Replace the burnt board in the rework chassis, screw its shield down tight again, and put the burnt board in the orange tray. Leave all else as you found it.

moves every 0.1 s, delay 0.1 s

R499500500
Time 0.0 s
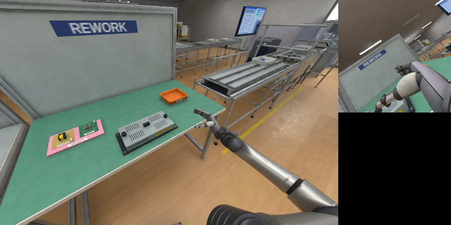C540 R536592353402486511514475596081t513490603i518589604m503590605r489590602e604595259

B504500501
B515499505
B530498509
R497501504 B544497513
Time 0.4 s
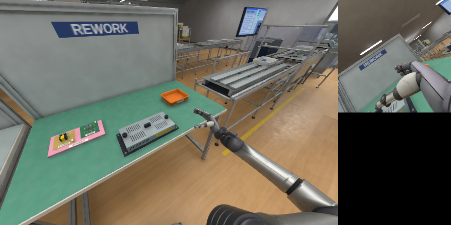C539 R536592353402486511514474596081t513490603i518589604m503590605r489590602e604595259

B554496516
B560496518
B560496518
B556496517
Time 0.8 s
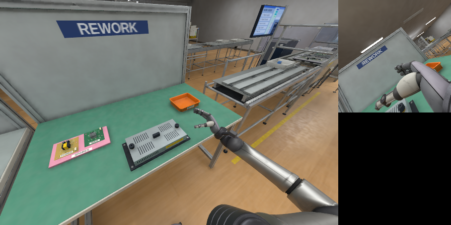C540 R536592353402486511514475596081t513490603i518589604m503590605r489590602e606595256

B548497515
B536498512
B521498507
hold
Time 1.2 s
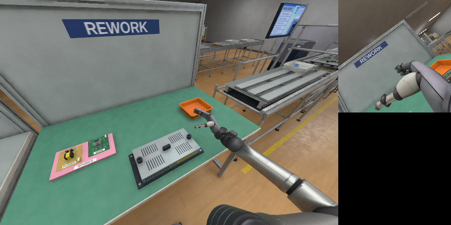C540 R537593352401486511514475596081t513490603i518589604m503590605r489590602e606595256

hold
hold
hold
hold
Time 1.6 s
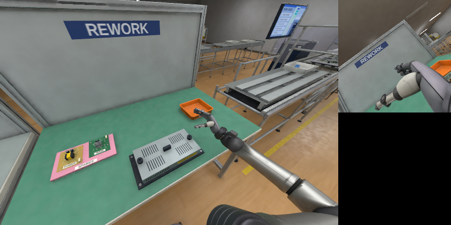C539 R536592353402486511514474596081t513490603i518589604m503590605r489590602e604595260

hold
hold
hold
hold
Ri501500500r500487501
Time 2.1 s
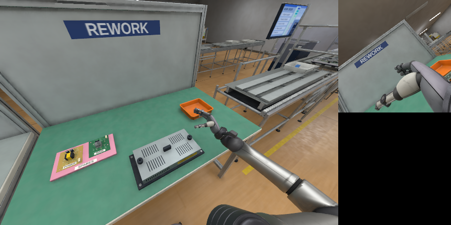C540 R537592353402486511514475596081t513490603i518589604m503590605r489590602e604595259

Ri502500500m501500500r500463494
Rm502500500r502447471
Rr502458456
Rr502482463
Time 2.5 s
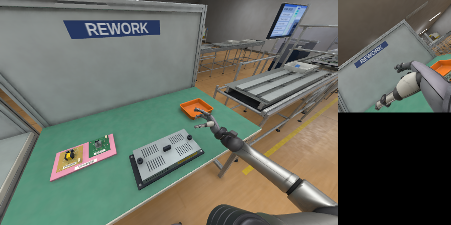C540 R537592353402486511514475596081t513490603i520589604m505590605r490543587e604595259

Rr501496482
Rr500499494
Rr500500496
R498499499
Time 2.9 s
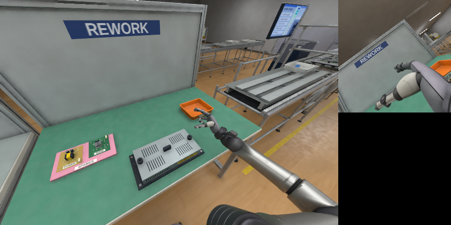C540 R537592353402486511514475596081t513489603i520589604m505590605r492533558e604595259

R495498498501498499500
R491496496503495498500e500500504
R485494494505492496500e499501507
R480492492507490494500e498503510
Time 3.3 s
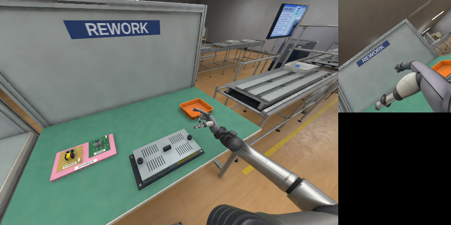C540 R535592352401487507510472596081t513489603i520589604m505590605r491534556e604595260

R476491489508487491500e498501512
R473492486508485488500e498500514
R471494484509483486500e498497516
R470498484509482483500e497498518
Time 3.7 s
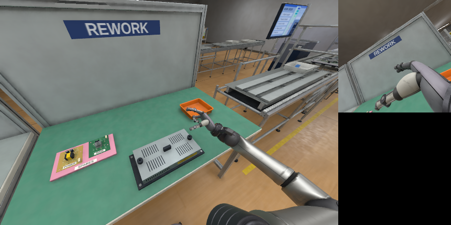C540 R526589347400499490491463593081t513489603i520589604m505590605r491534556e604595263

R471502485509482480500e496498520
R474506487508484476500e496497520
R478510491508487473500e497495518
R483512496508490471500e496494519
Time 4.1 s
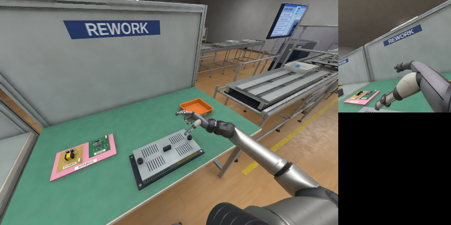C540 R517591341408525471463460584081t513489603i520589604m505590605r491534556e602595270

R489514502507494469500e496493518
R494514509507499469500e496492517
R500512515508504470500e495492517
R504508520508507472500e495491516
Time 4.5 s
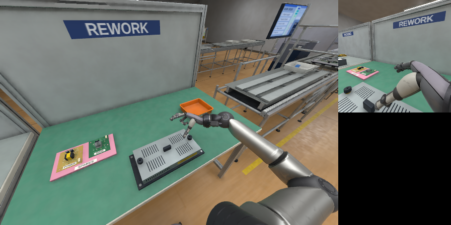C540 R514597342425559469444470578081t513489603i520589604m505590605r491534556e601592277

R508503523508510474500e495491515
R510499525508512477500e495491514
R512496525509513481500
R512493523509512485500
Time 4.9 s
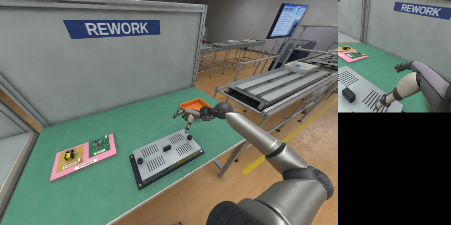C540 R518599351444581484446480582081t513489603i520589604m505590605r491534556e599589282

R510492519507511488500
R508493514506509491500
R505494509504506494500
R502497505
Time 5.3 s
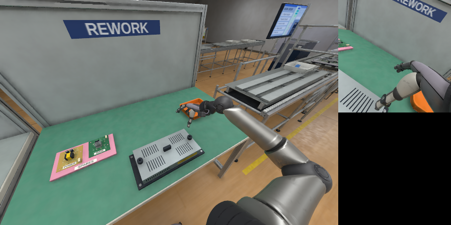C540 R522597358455589497454479586081t513489603i520589604m505590605r491534556e598586285

hold
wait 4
R499499499
R498499498
hold
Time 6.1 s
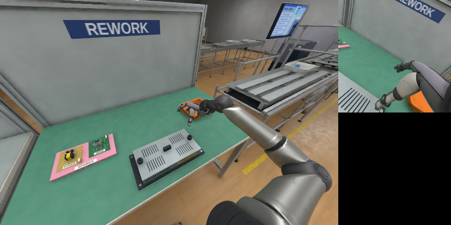C540 R522597359456590499455479587081t513489603i520589604m505590605r491534556e598585285

hold
hold
hold
R499503500e499506501
R499510500e500513500
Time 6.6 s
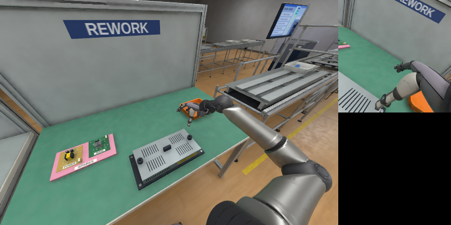C540 R522596359456590499455479587081t513489603i520589604m505590605r491534556e598585285

R500517500e500520500
R500520499e500521500
R499515499e499517501
hold
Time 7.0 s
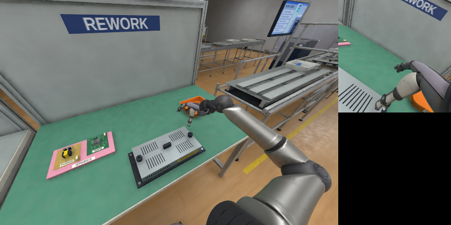C540 R522596359456590499455479587081t513489603i520589604m505590605r491534556e598585285

hold
hold
hold
R502503495496515496500t500502501i500496501m500498500
R505504491493531493500t500511501i500486501m500489500
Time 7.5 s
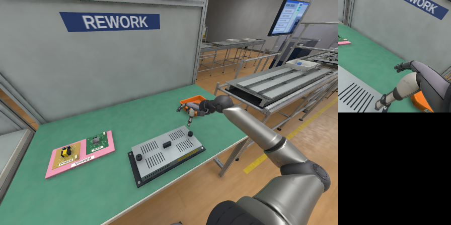C540 R522596359456590499455479587081t513489603i520589604m505590605r491534556e598586285

R507505488491543491500t500511501i500486501m500488500
R507504487491547491500t500513500i500489500m500488500
R507504488490548491500t500511500i500490500m500488500
R507504488490548490500t500511500i500496500m500489500
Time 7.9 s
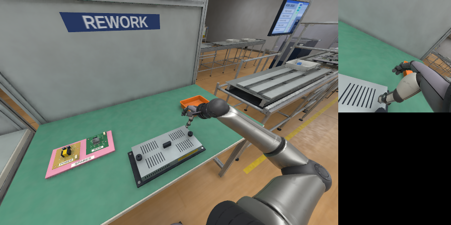C540 R525599355466594506495491599062t513501604i520574606m505578605r491534556e598585286

R507505488490548490500i500496500m500495500
R507505487489548490500t500502500i500500499
R507505488489548490500t501513498i500492499m500494498r500500499
R507506488489547490500t500501500i500498500m500498500r500500499
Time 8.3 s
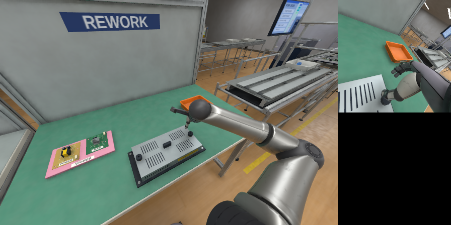C540 R528601351482598510550501586045t513511605i520569605m505569605r491534556e592573295

R506506489489545490500t501514498i500492500m500492499r500500499e464461524
R506504490490541491500t499495501i500502501m500501501r500500501e466462517
R504501493493528493500i500502500r500500501e476473510
Re488486504
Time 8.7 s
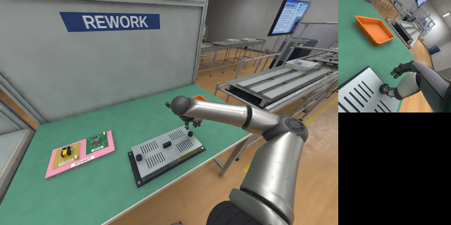C540 R531603347497600503588502547030t513520604i520563605m505563605r491534555e580559304

R501500498499504499500m500502500
R500500499
hold
hold
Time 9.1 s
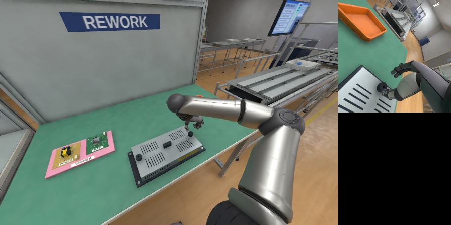C540 R532603346500600500594500535042t512512605i520567605m505567605r491534556e577556305

hold
R497508496500499500500e499498500
R495518494t500504500i500496500m500496500e497496500
R495524495500499500500t501505499i500498500m500498500r500500499e496494500
R497523497t501510498i500496499m500496499r500500498e496494500
R499515499t500503500i500499500m500499500r500500499e496496501
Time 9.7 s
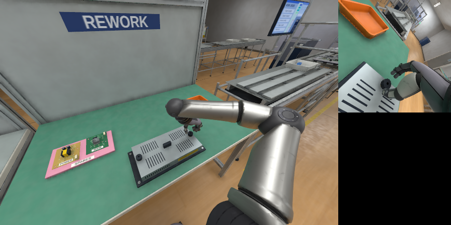C540 R531608345500600500593500536037t512515605i520564605m505565605r491534556e576554305

Rt500507499i500496500m500496499r500500499
Rt500500501i500499500m500499500r500500501
Rt500501500i500497500m500497500
Rt500497501i500490501m500490501
